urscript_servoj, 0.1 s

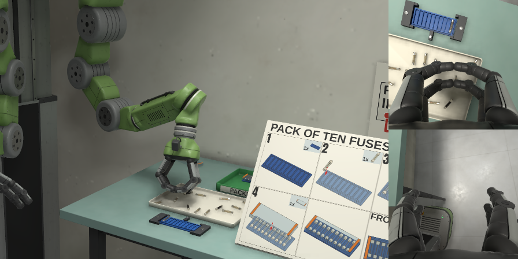R joints 58 -36 31 126 91 -141 96, 320 -320 57, 53 20 -82, 15 -98 -13, 126, tips 18 -74 147, 18 74 147, -18 74 147, -18 -74 147. L joints -1 -22 60 77 68 -131 80, 477 105 35, 15 -34 -93, -91 -40 0, 0, tips 18 7 130, 18 -6 131, -18 -6 130, -18 8 130. Torso joints 656. Base. Camera 1387 -953 590, -61 75 -26, 77 64 4
servoj([1.0158, -0.6292, 0.5392, 2.2077, 1.5810, -2.4552, 1.6684]) # right
rq_move(0) # right
set_thumb([0.018, -0.074, 0.147]) # right
set_index([0.018, 0.074, 0.147]) # right
set_middle([-0.018, 0.074, 0.147]) # right
set_ring([-0.018, -0.074, 0.147]) # right
servoj([-0.0210, -0.3867, 1.0408, 1.3430, 1.1883, -2.2924, 1.3923]) # left
rq_move(255) # left
set_thumb([0.018, 0.007, 0.130]) # left
set_index([0.018, -0.006, 0.131]) # left
set_middle([-0.018, -0.006, 0.130]) # left
set_ring([-0.018, 0.008, 0.130]) # left
set_torso([0.656])
set_base([0.000, 0.000, 0.0000])

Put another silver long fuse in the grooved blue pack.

servoj([-0.0215, -0.2521, 0.9984, 1.2283, 1.2073, -2.2768, 1.3208]) # left
rq_move(233) # left
set_thumb([0.018, 0.015, 0.131]) # left
set_index([0.018, -0.014, 0.130]) # left
set_middle([-0.018, -0.013, 0.131]) # left
set_ring([-0.018, 0.014, 0.131]) # left
set_base([0.000, 0.000, 0.0001])
